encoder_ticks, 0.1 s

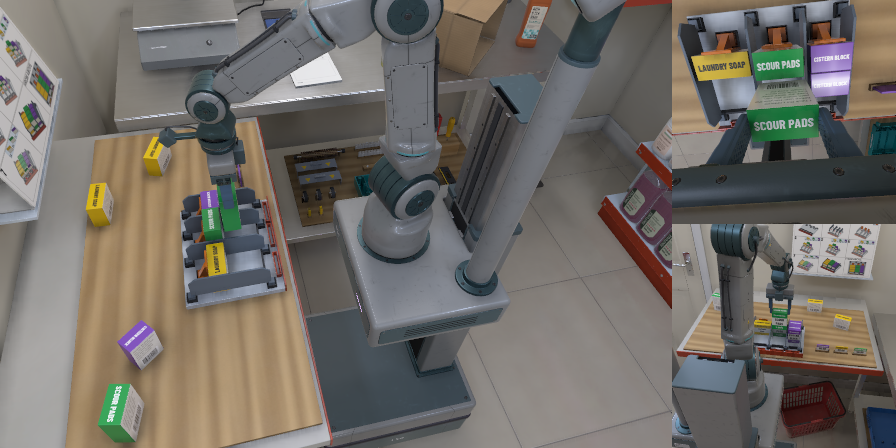R joints -15 3 -28 125 1 52 -15, 409 -78 193, 1 -1 -100, 1 -100 1, 65. Torso joints 531. Base. Camera 379 640 918, -18 -62 -77, -97 23 4
1883,2081,1731,3468,2064,2643,1882,65,531,0,0,2048

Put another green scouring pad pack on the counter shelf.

1883,2081,1731,3467,2066,2645,1878,59,531,0,0,2048
